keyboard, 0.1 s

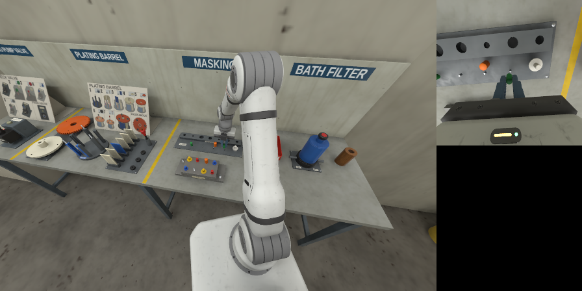R 35 632 574, 0 100 0, 98 0 -18, 13. Camera 694, 0 74 67, 100 0 0

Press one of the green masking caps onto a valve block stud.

> a14 r9 s15 x13
